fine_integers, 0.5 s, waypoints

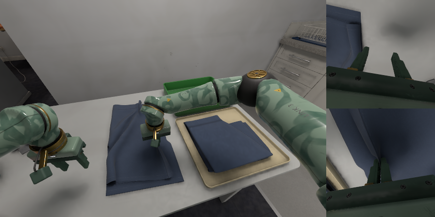R 505 -76 33, 0 0 -100, 0 100 0, 4. L 444 204 112, 1 0 -100, 13 99 0, 54. Base. Head -15 42. Camera 192 -22 526, 72 -19 -67, -26 -97 0
50501,-7604,3326,-11,-31388,54,406,44435,20438,11236,2090,31276,14,5376,0,0,0,-2643,7317

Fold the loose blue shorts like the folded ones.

50146,-8155,3735,-40,-31352,14,600,44443,20431,11219,2254,31260,88,5376,0,35,-13,-2643,7317
